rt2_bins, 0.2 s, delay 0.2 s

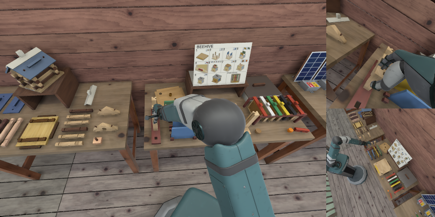R 330 565 161, -17 18 -97, 72 69 0, 49, tips 15 15 124, 21 79 125, 4 79 125. Base. Head 40 53. Camera -3 221 873, 47 39 -80, 64 -77 0

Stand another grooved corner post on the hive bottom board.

0 128 128 129 128 128 128 123 128 128 128 128 128 128 128 128 128 128 128 128 128 128
